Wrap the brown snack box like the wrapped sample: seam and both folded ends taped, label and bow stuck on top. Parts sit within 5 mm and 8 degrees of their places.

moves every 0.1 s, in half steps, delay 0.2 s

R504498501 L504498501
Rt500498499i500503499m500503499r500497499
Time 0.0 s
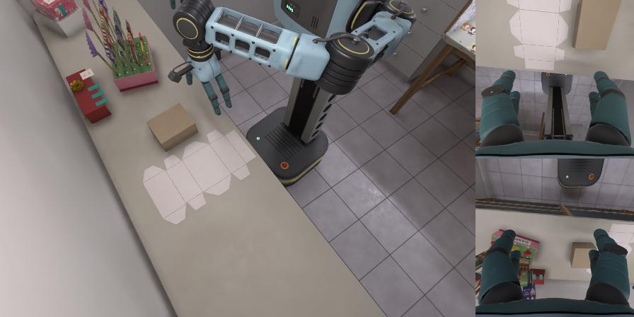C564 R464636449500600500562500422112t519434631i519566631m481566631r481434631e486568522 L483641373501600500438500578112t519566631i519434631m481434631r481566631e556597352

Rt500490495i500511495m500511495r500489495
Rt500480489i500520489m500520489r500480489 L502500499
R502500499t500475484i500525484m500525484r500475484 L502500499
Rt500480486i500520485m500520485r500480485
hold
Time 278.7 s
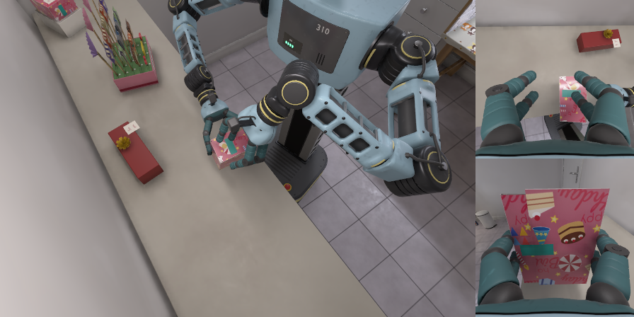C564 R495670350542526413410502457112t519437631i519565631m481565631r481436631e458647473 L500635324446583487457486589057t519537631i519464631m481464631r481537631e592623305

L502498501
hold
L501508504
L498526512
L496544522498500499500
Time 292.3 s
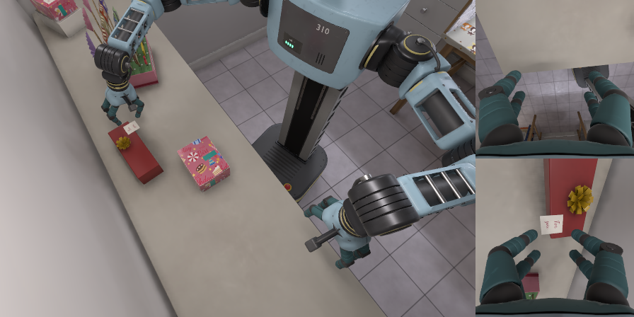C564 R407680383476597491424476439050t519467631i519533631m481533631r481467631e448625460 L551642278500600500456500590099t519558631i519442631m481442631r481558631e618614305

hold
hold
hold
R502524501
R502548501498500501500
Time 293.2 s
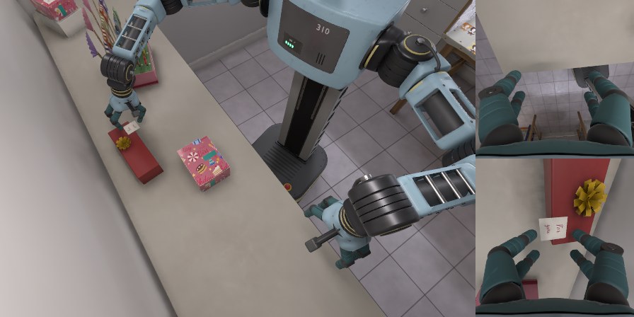C564 R406688383475596490425474439051t519467631i519533631m481533631r481467631e448627460 L551643278500600500456500590099t519558631i519442631m481442631r481558631e618614305

R495500496t500503500i500496500m500496500r500504500
R497492497t500503501i500497501m500497501r500503501
R497486497t500502500i500496500m500496500r500504500
R498484499t500504500
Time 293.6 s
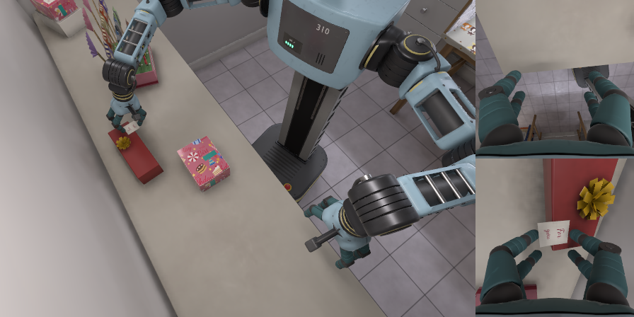C564 R406691382475596490425474439043t519470631i519530631m481530631r481471631e448628459 L551642278500600500456500590099t519558631i519442631m481442631r481558631e618614305

R500486500i500496499m500496499r500504499
R501488502t500505500i500493499m500493499r500507499
Rt500501500i500499500m500499500r500501500
R503496503t500504499i500495499m500494499r500506499
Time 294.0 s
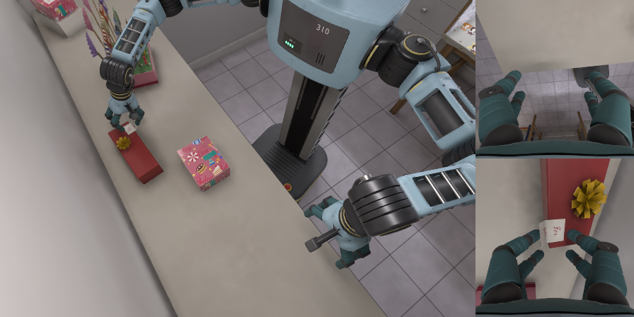C564 R405688382475596490425474439035t519474631i519525631m481525631r481475631e448628458 L551643278500600500456500590099t519558631i519442631m481442631r481558631e618614305

R505500504t500503500i500498501m500498501r500502501
R507502504t500502500i500497500m500497500r500503500
R507502506t500503501i500498501m500498501r500502501
Rt500501500i500498500m500498500r500502500
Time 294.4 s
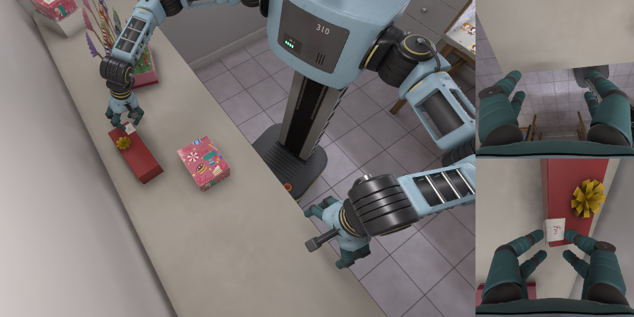C564 R405688382475596490425474439027t519478630i519521630m481521630r481479630e448628459 L551643278500600500456500590099t519558631i519442631m481442631r481558631e618614305

R505500506t500504499i500493498m500493498r500507498
R507500504t500505500i500496500m500496500r500504500
R507500504i500496501m500496501r500504501
R507500506t500503501m500498501r500502501
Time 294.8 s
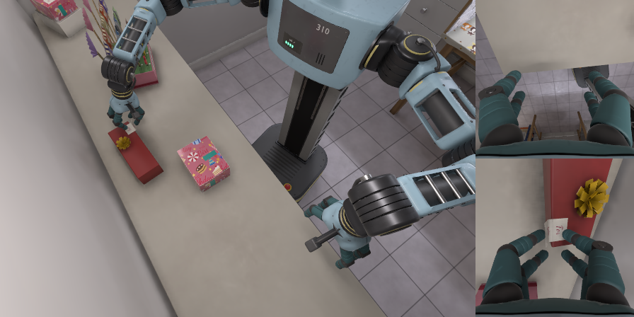C564 R406688383475596490425474439021t519480630i519517630m481517630r481483630e448628460 L551642278500600500456500590099t519558631i519442631m481442631r481558631e618614305

R507500506t500504501i500497501m500497501r500503501
R507500506t500502499i500497499m500497499r500503499
R507502506t500506498i500492497m500492497r500508497
R507502506t500502499i500498499m500498499r500501499
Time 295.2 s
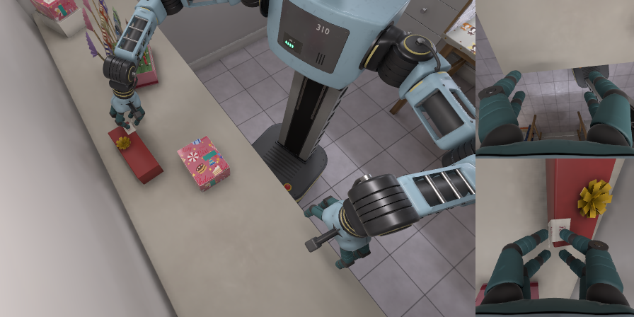C564 R407688383475596490425474439013t519485631i519514631m481514631r481486631e448628460 L551643278500600500456500590099t519558631i519442631m481442631r481558631e618614305

R507502506t500504499i500495498m500495498r500505498
Rt500502501i500500501m500500501r500500501
R505500504t500501500i500499500m500499500r500501500
Rt500501501i500500502m500501502r500499502
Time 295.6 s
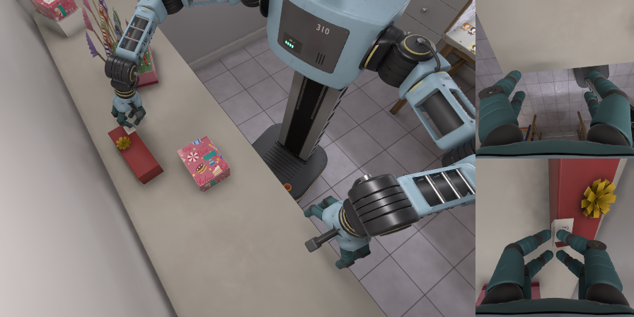C564 R408689384475596490425474439004t519489630i519510629m481509629r481490629e448628461 L551643278500600500456500590099t519558631i519442631m481442631r481558631e618614305

Rt500501500i500498500m500498500r500502500
Rt500503501i500498501m500498501r500502501
Rt500504501i500496501m500496501r500503501
Rr500503501
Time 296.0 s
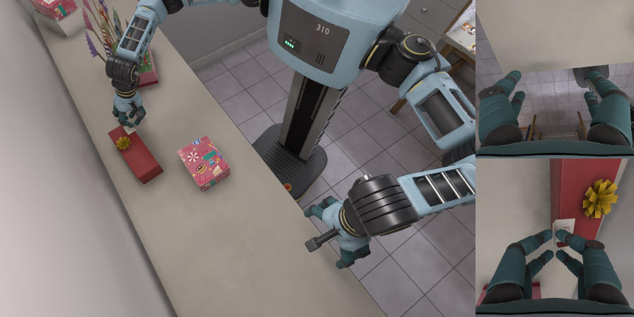C564 R408689384475596490425474439002t519490631i519509630m481509630r481491630e448628462 L551643278500600500456500590099t519558631i519442631m481442631r481558631e618614305

Rt500502500i500498500m500498500
Rt500503498i500495498m500496498r500504498
Rt500505497i500492496m500493496r500507496
hold
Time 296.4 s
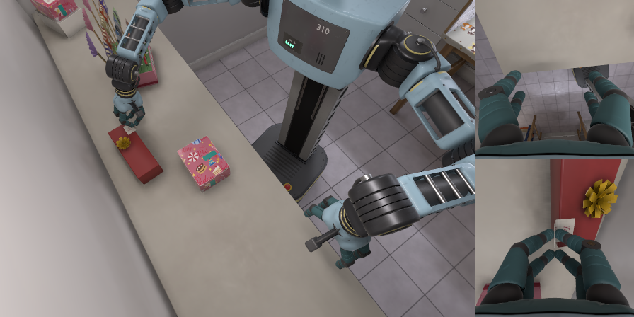C564 R408689384475596490425474439000t519493632i519508632m481507632r481493632e448628462 L551642278500600500456500590099t519558631i519442631m481442631r481558631e618614305

Rt500507497i500491496m500492496r500508496
hold
Rm500492497
Rt500506498r500508497
